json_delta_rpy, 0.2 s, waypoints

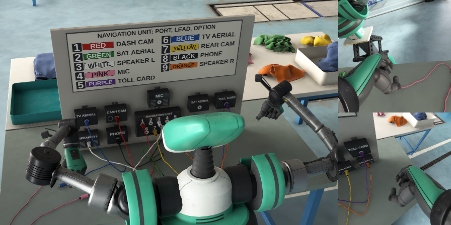R 457 -391 256, 12 40 -91, 62 -75 -25, 9, tips 18 30 106, 17 65 108, 7 43 74, -10 40 66, -22 39 59. L 384 412 129, -14 32 -94, 93 37 -1, 12, tips 17 -28 107, 18 -66 108, 6 -43 74, -10 -40 66, -21 -39 60. Base. Camera -828 367 1272, 79 -23 -57, -25 -97 3

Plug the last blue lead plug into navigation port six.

{"right": {"position": {"x": 0.0, "y": 0.0, "z": 0.1}, "thumb": {"thumb_x": 0.0, "thumb_y": -0.1, "thumb_z": 0.0}, "index": {"index_x": 0.0, "index_y": -0.2, "index_z": 0.0}, "middle": {"middle_x": 0.0, "middle_y": 0.9, "middle_z": -0.7}, "ring": {"ring_x": -0.1, "ring_y": -0.1, "ring_z": -0.7}, "little": {"little_x": 0.1, "little_y": -0.5, "little_z": 0.2}}, "left": {"position": {"x": -3.4, "y": 1.7, "z": -2.3}, "rotation": {"roll": 0.0, "pitch": 0.0, "yaw": 7.0}, "grip": 0.12, "thumb": {"thumb_x": 0.1, "thumb_y": 0.1, "thumb_z": 0.3}, "index": {"index_x": 0.0, "index_y": 0.6, "index_z": 0.2}, "middle": {"middle_x": 0.0, "middle_y": 0.0, "middle_z": 0.1}, "little": {"little_x": 0.2, "little_y": 0.0, "little_z": 0.1}}, "base": {"forward": 0.1, "left": 0.0, "turn_left": 0.0}}
